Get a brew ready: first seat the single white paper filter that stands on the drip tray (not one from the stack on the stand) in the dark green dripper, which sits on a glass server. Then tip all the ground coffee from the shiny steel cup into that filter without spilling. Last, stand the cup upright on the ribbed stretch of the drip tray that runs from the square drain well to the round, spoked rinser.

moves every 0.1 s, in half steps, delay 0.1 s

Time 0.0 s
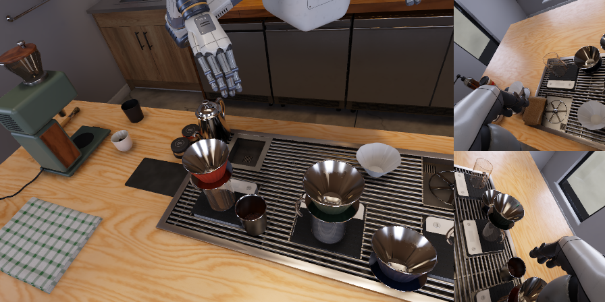C544 R479591403500600501538500407096t515488623i521606624m504606625r487607622l472604602e448586470 L574571425500600500461500592096t515512623i521394624m504394625r487393622l472396602e628533469

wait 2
Ri501500500r500489501l500498501
Ri502500500m501500500r500458494l502476507
Rm502500500r502436467l506446496
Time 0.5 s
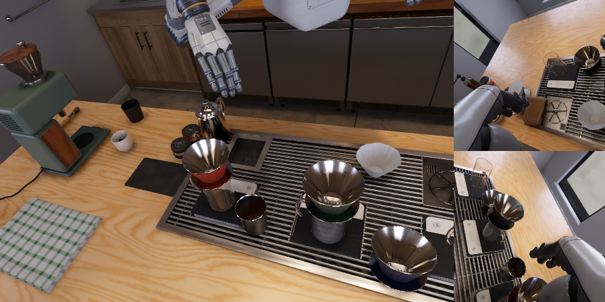C544 R479591403500600501538500407096t515488623i522605624m504606625r487600622l472603603e448586470 L574571425500600500461500592096t515512623i521394624m504394625r487393622l472396602e628533469

Rm502500500r503448447l507438468
Ri501500500r502476454l504461454
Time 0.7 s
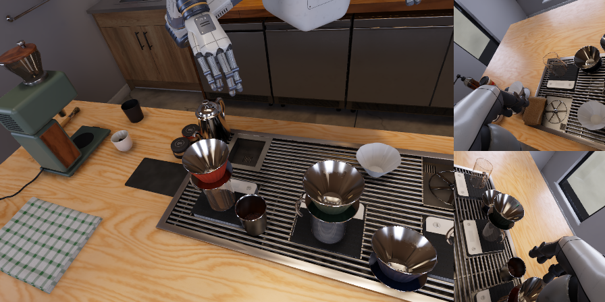C544 R479591403500600501538501407096t515488623i523605624m505606625r488551604l476565606e448586470 L574571425500600500461500592096t515512623i521394624m504394625r487393622l472396602e628533469

Rr501496475l502487462
Rr500500493l500501484
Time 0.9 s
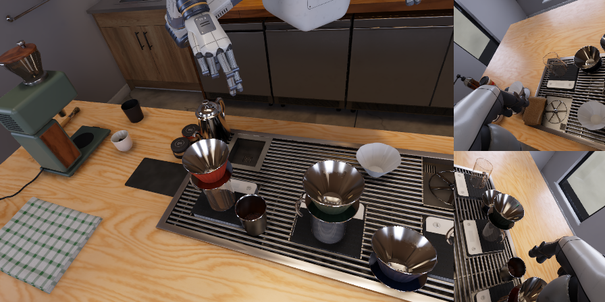C544 R479591403500600501538501407096t515488623i523606624m506606625r490540575l478538578e448586470 L574571425500600500461500592096t515512623i521394624m504394625r487393622l472396602e628533469

Rt500501500i500499500m500499500r500500496l501500495
R506506497t500512501i500485501m500488500l501500497
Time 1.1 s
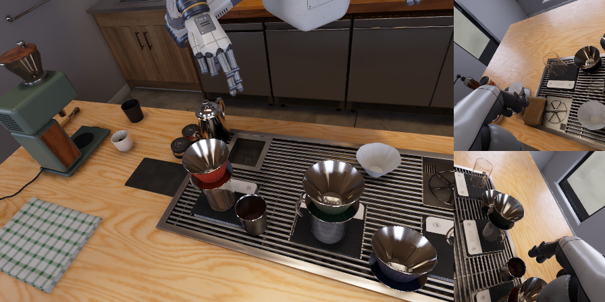C544 R479591403500600501538500407096t515488623i524605624m506606625r490540568l478539562e448586470 L574571425500600500461500592096t515512623i521394624m504394625r487393622l472396602e628533469

R515514493i500485501r500500499
R530526486498500500500t500514501i500487500m500488500l500500499
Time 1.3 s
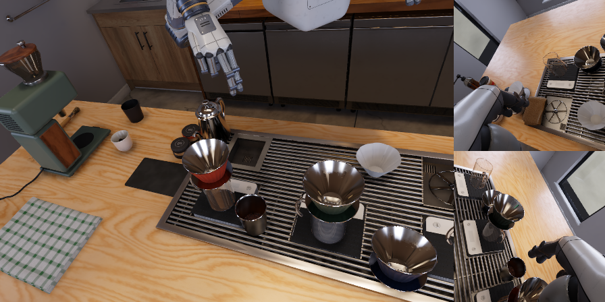C544 R480592402500600501538501407089t515494624i524597626m506600625r490540566l479539560e449586470 L574571425500600500461500592096t515512623i521394624m504394625r487393622l472396602e628533469

R543538479t500512500i500489500m500488500
R559552476496502499500t500513500i500488500m500488500
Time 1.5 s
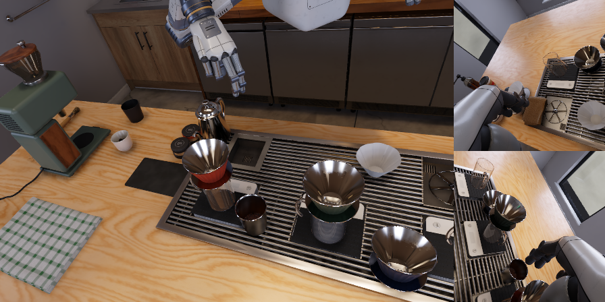C544 R482594401500600500538500407077t515500624i524590625m506595625r490540566l479539560e449586470 L574571425500600500461500592096t515512623i521394624m504394625r487393622l472396602e628533469

R570564474495502497500t500513500i500488500m500488500
R579568475493502497500t500512500i500488500m500488500
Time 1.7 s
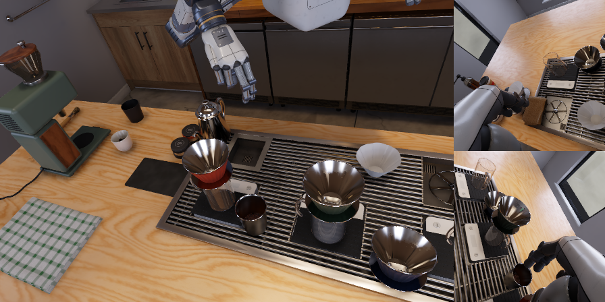C544 R488599399500600499537499407062t515508624i524583625m506587625r490540566l479539560e449586469 L574571425500600500461500592096t515512623i521394624m504394625r487393622l472396602e628533469

R581568478491502498500t500510500i500488500m500488500
R582568482489502496500t500509500i500495500m500488500
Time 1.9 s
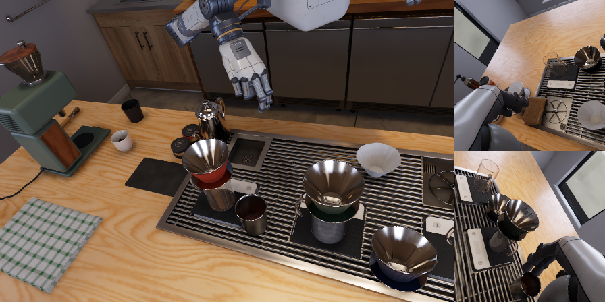C544 R499608395501600497537497407044t515517624i524574625m506578625r490540566l479539560e448583467 L574571425500600500461500592096t515512623i521394624m504394625r487393622l472396602e628533469

R583566488489502496500t500509500i500495500m500495500
R574558494489502496500t500503500i500497500m500495500e502452457
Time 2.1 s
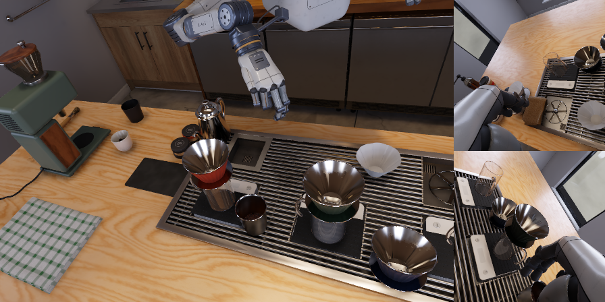C544 R508616394502600493536493407033t515522624i524570625m506570626r490540566l479539560e449580463 L574571425500600500461501592096t515512623i521394624m504394625r487393622l472396602e628533469

R559550499489504496500t500503500e510486466
R551544500489504496500t500507498i500496499m500494498r500500499l500500499e523552483
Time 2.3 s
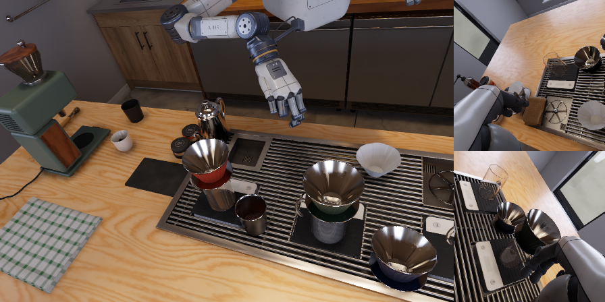C544 R514621393503600490536490407029t515525624i524568626m506570625r490540566l479539560e449577460 L574571425500600500461501592096t515512623i521394624m504394625r487393622l472396602e628533469

R560544503489504494500t500502499i500498499m500498499r500501500l501500500
R573552508487502494500t500501500i500501500m501500500
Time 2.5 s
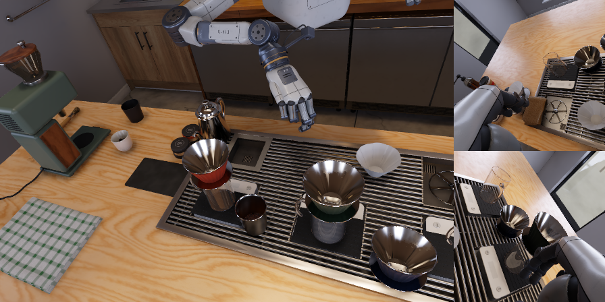C544 R522627393505599486534485407022t515528624i524566625m506566625r490540566l478539559e453587458 L574571425500600500461500592096t515512623i521394624m504394625r487393622l472396602e628533469

R584560514485502495500t500498501i500502501m500502501e572620515
R589562519481504496500m500501501
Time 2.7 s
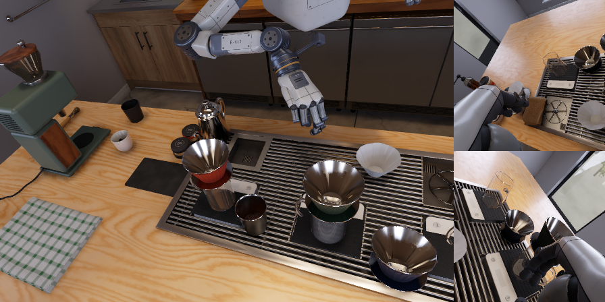C544 R530633394507598481533480408023t515528624i524566625m506566625r490541566l479539560e461600459 L574571425500600500461500592096t515512623i521394624m504394625r487393622l472396602e628533469

R591560527478506494500
R588556532478506492500
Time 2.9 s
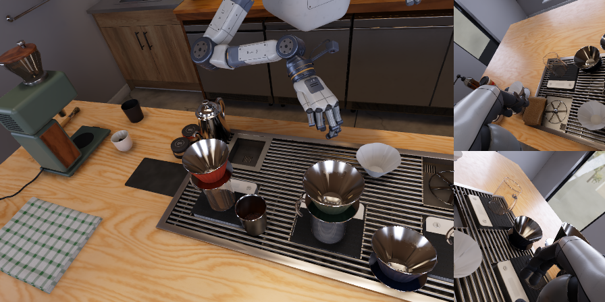C544 R538638396507597476531475408025t515527624i524567626m506567625r490541566l479539560e466606461 L574571425500600500461500592096t515512623i521394624m504394625r487393622l472396602e628533469

R582552533478504492500
R574546535478504494500
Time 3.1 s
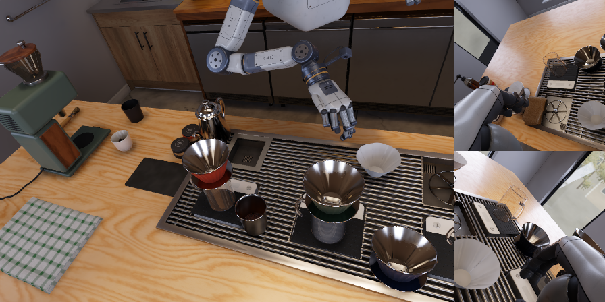C544 R547644399510594468528467410025t515527624i524567626m506567625r490541566l479539560e474615466 L574571425500600500461500592096t515512623i521394624m504394625r487393622l472396602e628533469

R561536531483504495500
R543524522487502496500e536520528
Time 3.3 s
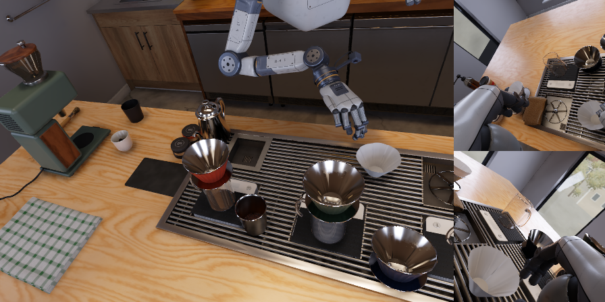C544 R555649403511591461526459412025t515527624i524567626m506567625r490541566l479539560e482621472 L574571425500600500461500592096t515512623i521394624m504394625r487393622l472396602e628533469

R525514512491500498500
R509506504
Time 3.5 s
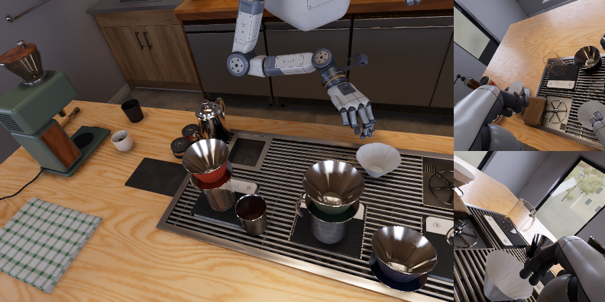C544 R561652406512589455524454415025t515527624i524567626m506567625r490541566l479539560e487624476 L574571425500600500461500592096t515512623i521394624m504394625r487393622l472396602e628533469

hold
hold
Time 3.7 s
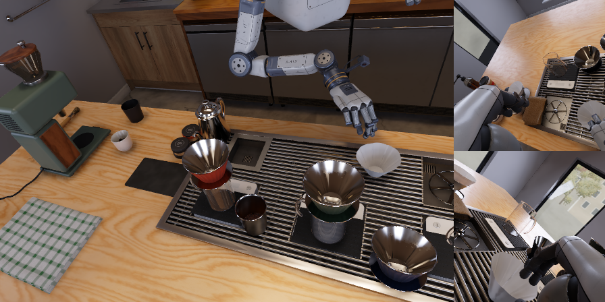C544 R562652406512588455524453415025t515527624i524567626m506567625r490541566l479539560e487624477 L574571425500600500461500592096t515512623i521394624m504394625r487393622l472396602e628533469

R502512491
R505528483
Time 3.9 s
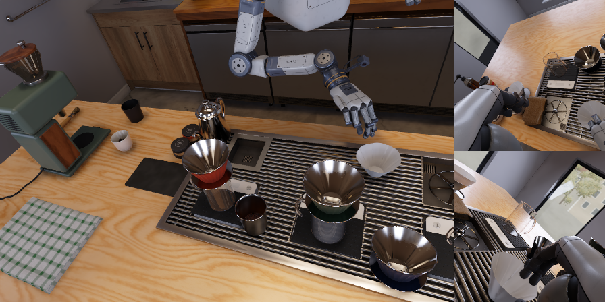C544 R562652406513588455524453415025t515527624i524567626m506567625r490541566l479539560e487624476 L574571425500600500461500592096t515512623i521394624m504394625r487393622l472396602e628533469

R505542475
R504548471500502498500t500505500i500494500m500495500
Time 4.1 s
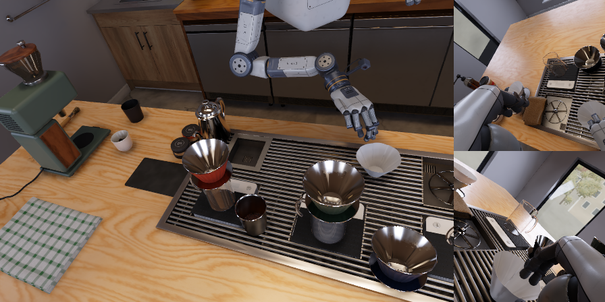C544 R563656404513588455524453415025t515527624i524567626m506567625r490541566l479539560e489625476 L574571425500600500461500592096t515512623i521394624m504394625r487393622l472396602e628533469

R504538477
R504524487t500505500i500493500m500495500
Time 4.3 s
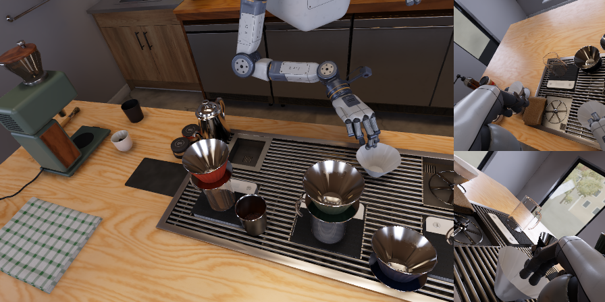C544 R563661401513588455523453415020t515529624i524565626m506565626r490541566l479539560e491625475 L574571425500600500461500592096t515512623i521394624m504394625r487393622l472396602e628533469

R501512494t500504500i500493500m500495500
Rt500504500i500493500m500495500
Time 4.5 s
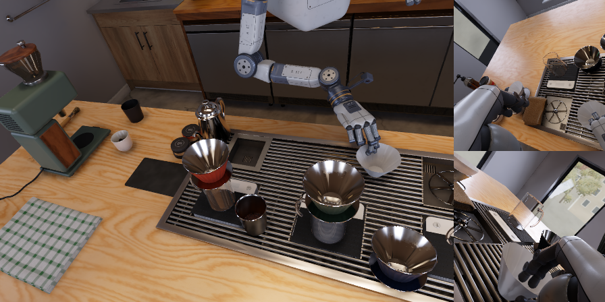C544 R564663400513588455523453415015t515532624i524561626m506562625r490541566l479539560e491625475 L574571425500600500461500592096t515512623i521394624m504394625r487393622l472396602e628533469

Rt500504500i500493500m500494500
Rt500504500i500493499m500494500
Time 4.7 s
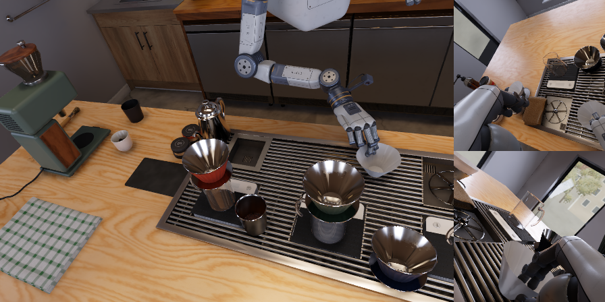C544 R564664399513588455523453415008t515535624i524556626m506558626r490541566l479539560e492625475 L574571425500600500461500592096t515512623i521394624m504394625r487393622l472396602e628533469

Rt500504500m500494500
Rt500504500m500495499
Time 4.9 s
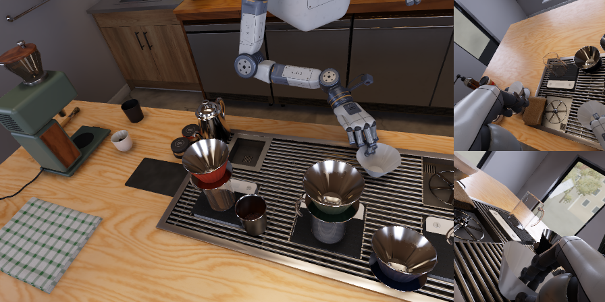C544 R564664399513588455523453415002t515537624i524552626m506555626r490541566l479539560e492625475 L574571425500600500461500592096t515512623i521394624m504394625r487393622l472396602e628533469

Rt500502499m500499499
Rt500507498i499497499m500498498r500500498l500500498
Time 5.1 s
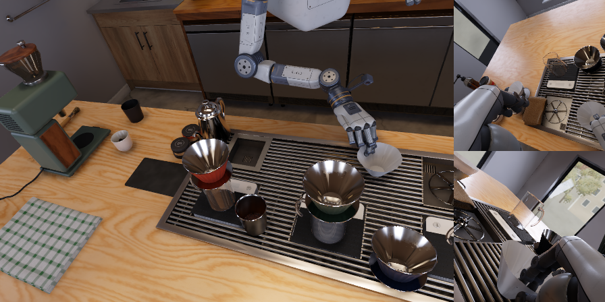C544 R564664399513588455523453415001t515537625i524552626m506553626r490541566l479539560e492625475 L574571425500600500461500592096t515512623i521394624m504394625r487393622l472396602e628533469

Rt501507497i499496498r500500497l500500497
Rt501508498i499495499m500496499
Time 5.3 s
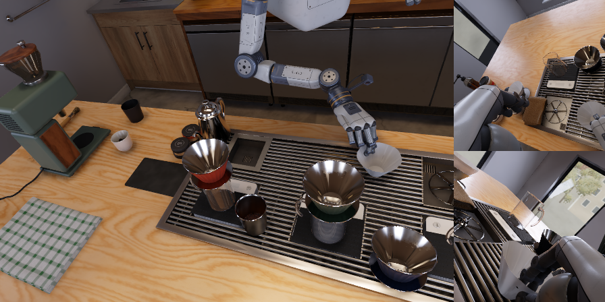C544 R564664399513588455523453415000t515537624i524551626m506553625r490541566l479539559e492625475 L574571425500600500461500592096t515512623i521394624m504394625r487393622l472396602e628533469

R500498500t501507498r500500497l501500497
R500492500r500500497
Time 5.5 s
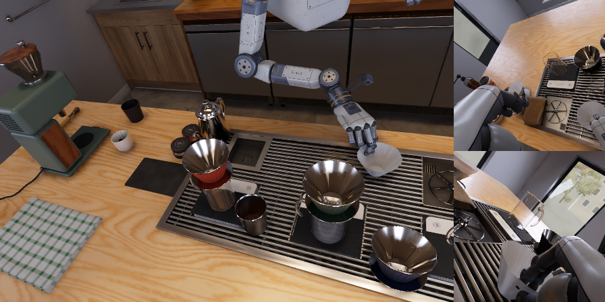C544 R564663399513588455523453415000t515538624i524551626m506553625r490541563l479539557e492625475 L574571425500600500461500592096t515512623i521394624m504394625r487393622l472396602e628533469

R498482498l501501498
R493466493500504500500r500500497l500500498
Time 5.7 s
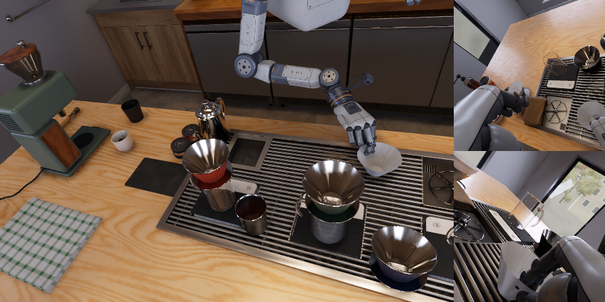C544 R564663399513588455523453415000t515538624i524550626m507553626r490540562l479539556e491625475 L574571425500600500461500592096t515512623i521394624m504394625r487393622l472396602e628533469

R483448487500506500500e486492482
R472432481500510500500r500501498l500501498
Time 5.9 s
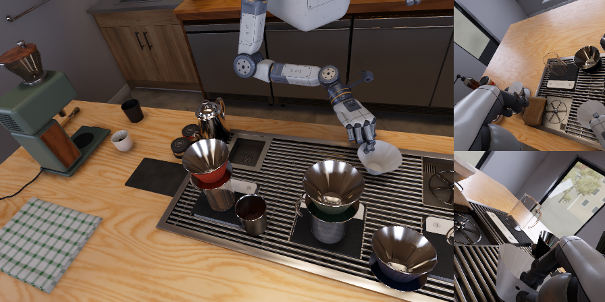C544 R562658399512588454521453414000t515538624i524550626m507553626r490540560l479539554e490625473 L574571425500600500461500592096t515512623i521394624m504394625r487393622l472396602e628533469

R461418477500514500500
R452410475500516500500
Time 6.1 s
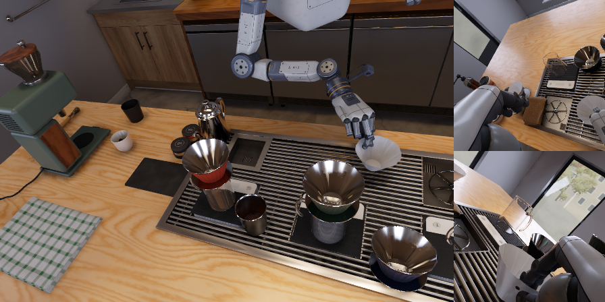C544 R560652397511588454519453414000t515538624i524550626m507553626r490540559l479539554e489624472 L574571425500600500461500592096t515512623i521394624m504394625r487393622l472396602e628533469

R448406475500516502500r499501499l500501499
R446406476500518502500e490488467
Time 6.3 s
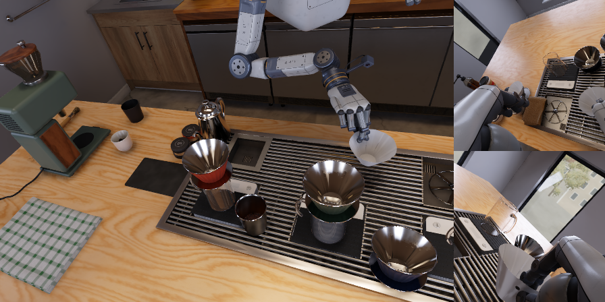C544 R553640393507588453513453413000t515538624i524550626m507553626r490541559l479540553e487622469 L574571425500600500461500592096t515512623i521394624m504394625r487393622l472396602e628533469

R446406476500518500500e494486460
R448410471500520500500e502486457
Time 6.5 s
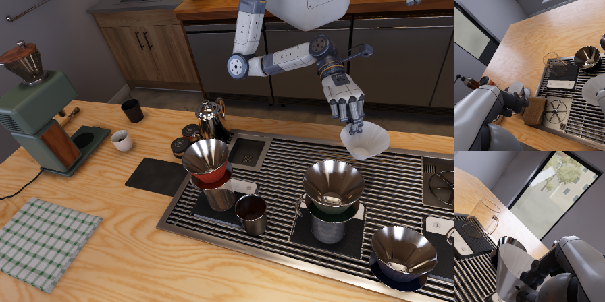C544 R547630391504588453507453412000t515538624i524550626m507553626r490542558l479541552e486621464 L574571425500600500461500592096t515512623i521394624m504394625r487393622l472396602e628533469

R448412465500522500500
R450420451500522500500
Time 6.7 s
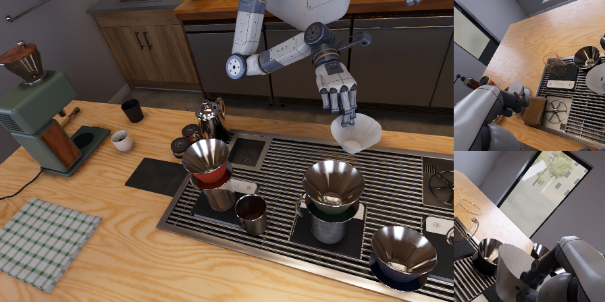C544 R543623388502588453502453412000t515538624i524550626m507553626r490542558l478541552e486620462 L574571425500600500461500592096t515512623i521394624m504394625r487393622l472396602e628533469

R455434435500524500500
R462454420500526500500
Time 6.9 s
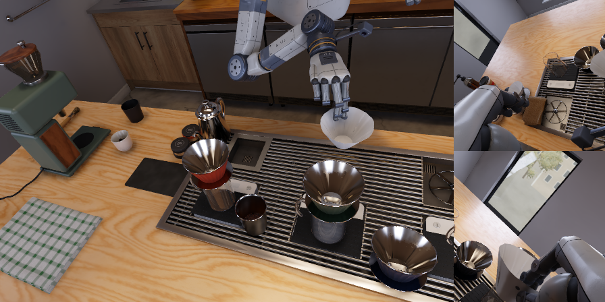C544 R536612381497588453493453412000t515538624i524550626m507553626r490542558l478541552e490617453 L574571425500600500461500592096t515512623i521394624m504394625r487393622l472396602e628533469

R470468410498528500500
R479486410498526500500
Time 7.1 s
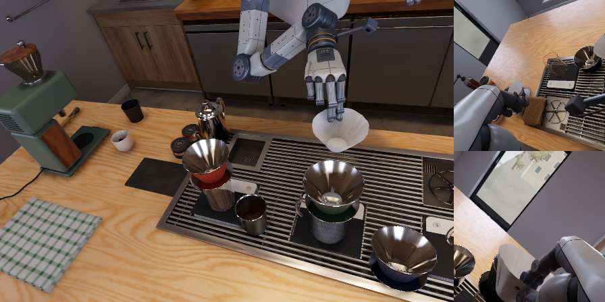C544 R532608372492589454485454413000t515538624i524550626m507553626r490542558l478541552e495614447 L574571425500600500461501592096t515512623i521394624m504394625r487393622l472396602e628533469

R486498419498520500500
R495504442498514500500
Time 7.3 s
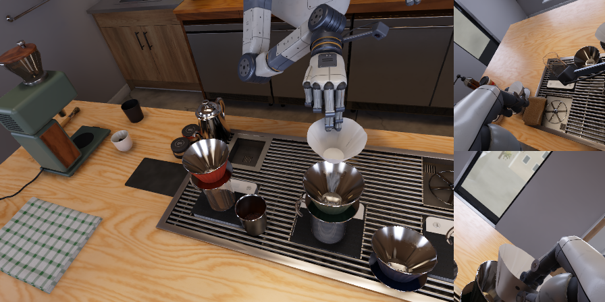C544 R530607363488589455477454414000t515538624i524550626m507553626r490542558l478541552e499612442 L574571425500600500461501592096t515512623i521394624m504394625r487393622l472396602e628533469

R499504462498508500500
R501504482
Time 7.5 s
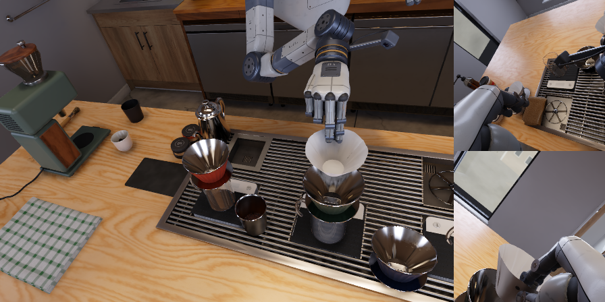C544 R530607357486589456473454416000t515538624i524550626m507553626r490542558l478541552e501610440 L574571425500600500461500592096t515512623i521394624m504394625r487393622l472396602e628533469

hold
hold
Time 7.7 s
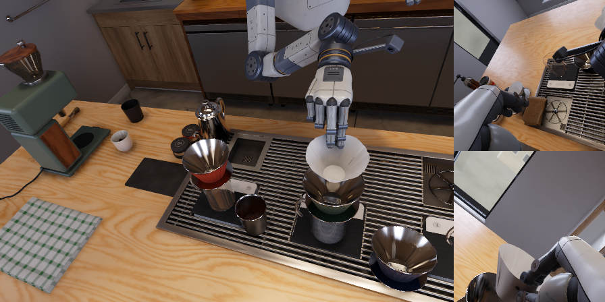C544 R529608356485589456473453416000t515538624i524550626m507553626r490542558l478541552e501610440 L574571425500600500461500592096t515512623i521394624m504394625r487393622l472396602e628533469

hold
R496510503506502499500
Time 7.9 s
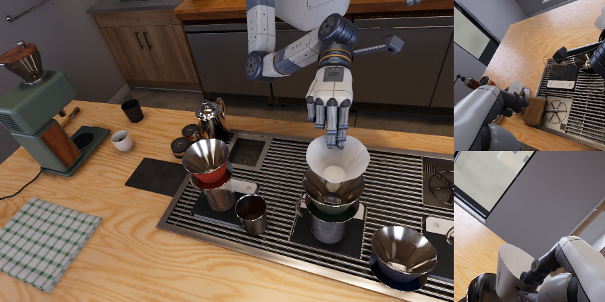C544 R530608356486588455473453416000t515538624i524550626m507553626r490542558l478541552e501610440 L574571425500600500461500592096t515512623i521394624m504394625r487393622l472396602e628533469

R494522503511502496500
R494534503513500495500e492502502
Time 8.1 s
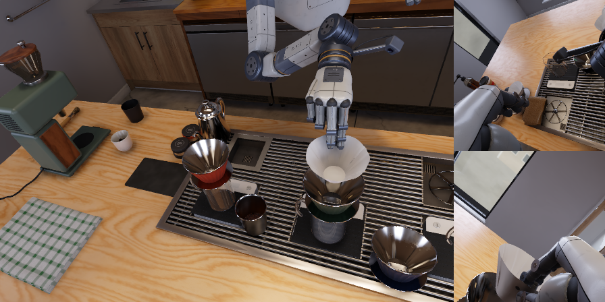C544 R529609356486589457472455415000t515538624i524550626m507553626r490542558l478541552e501610440 L574571425500600500461500592096t515512623i521394624m504394625r487393622l472396602e628533469

R494544503511500496500
R494544501508500498500
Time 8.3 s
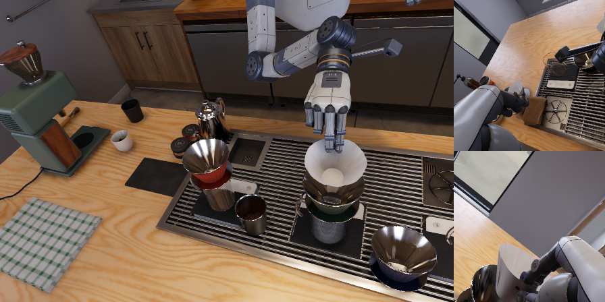C544 R529613357487592463471460413000t515538624i524550626m507553626r490542558l478541552e500611441 L574571425500600500461500592096t515512623i521394624m504394625r487393622l472396602e628533469

R498538500
R500528500
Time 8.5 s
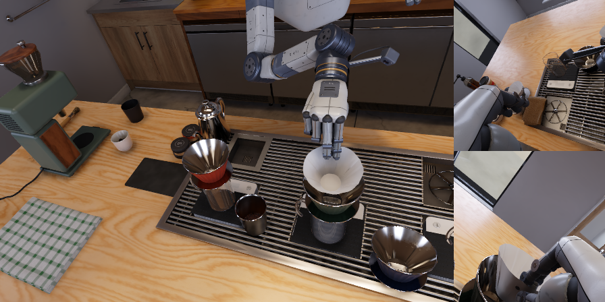C544 R528618357488593465471463412000t515538624i524550626m507553626r490542558l478541552e500612442 L574571425500600500461500592096t515512623i521394624m504394625r487393622l472396602e628533469

R502518500t502506498i499497499m500498498
R500506498t501502500i500499500m500499500
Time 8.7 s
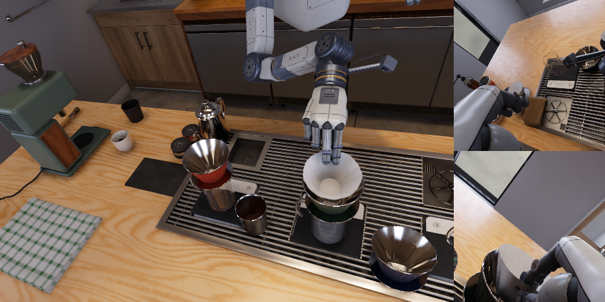C544 R528621357488593465471463412000t515538624i524550626m507553626r490542558l478541552e500613443 L574571425500600500461500592096t515512623i521394624m504394625r487393622l472396602e628533469

R499500496t500499500i500501500m500501500
Rt500497500i500503500m500503500
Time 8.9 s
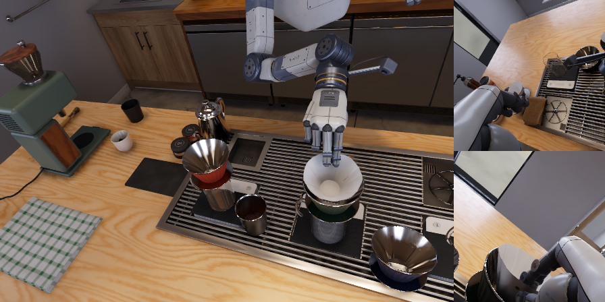C544 R528621357488593465471463412000t516537625i524550626m507553626r490542558l478541552e500613443 L574571425500600500461500592096t515512623i521394624m504394625r487393622l472396602e628533469

Rt500495500i501509502m500505500
Rt500493499i500511499m500509499r500500502l500498502
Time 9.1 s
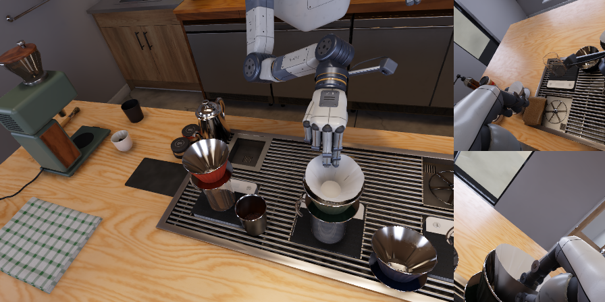C544 R528621356488593465471463412002t515535625i523549625m507555626r490542558l478541552e500613442 L574571425500600500461500592096t515512623i521394624m504394625r487393622l472396602e628533469

Rt500495500i500515501m500506500l501498503
Rt500500499i500510500r500499506l500498506
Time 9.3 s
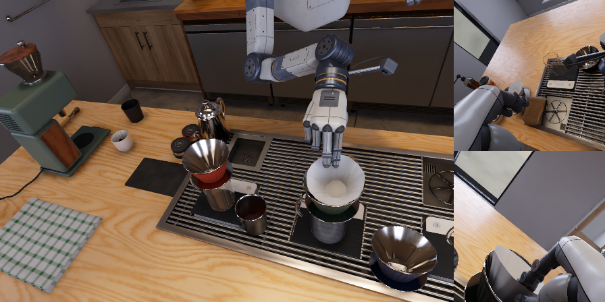C544 R528621356488593465471463412009t515532625i524554627m507558626r490542558l478541552e500613442 L574571425500600500461500592096t515512623i521394624m504394625r487393622l472396602e628533469

Rt500503500i500503500
Rm500499500r500499504
